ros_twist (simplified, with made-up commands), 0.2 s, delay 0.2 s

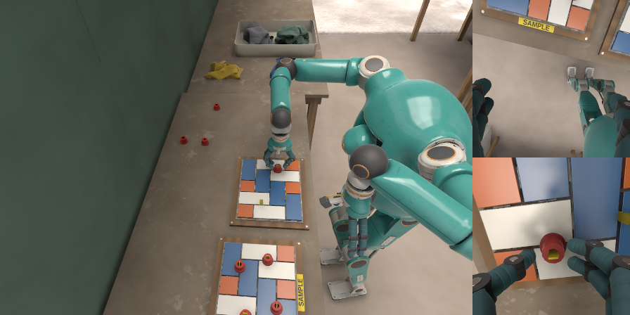R 403 -84 61, -1 -1 -100, 97 -26 0, 35, tips 0 -26 146, 12 26 146, -12 26 147. L 322 346 284, 0 0 -100, 0 -100 0, 126, tips 0 75 145, 12 -74 147, -12 -74 147. Base. Camera 600 755 995, -3 -69 -72, -99 9 -5

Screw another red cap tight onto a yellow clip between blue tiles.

right_twist: {linear: {x: -0.028, y: -0.157, z: 0.048}, angular: {x: 0.01, y: 0.01, z: 0.55}}
right_gripper: {position: 0.036}
right_thumb: {thumb_x: 0.000, thumb_y: 0.000, thumb_z: 0.000}
right_index: {index_x: 0.000, index_y: 0.000, index_z: 0.000}
right_middle: {middle_x: 0.000, middle_y: 0.000, middle_z: 0.000}
left_twist: {linear: {x: 0.000, y: 0.000, z: 0.000}, angular: {x: 0.00, y: 0.00, z: 0.00}}
left_gripper: {position: 0.126}
left_thumb: {thumb_x: 0.000, thumb_y: 0.000, thumb_z: 0.000}
left_index: {index_x: 0.000, index_y: 0.000, index_z: 0.000}
left_middle: {middle_x: 0.000, middle_y: 0.000, middle_z: 0.000}
cmd_vel: {linear: {x: 0.000, y: 0.000}, angular: {z: 0.00}}
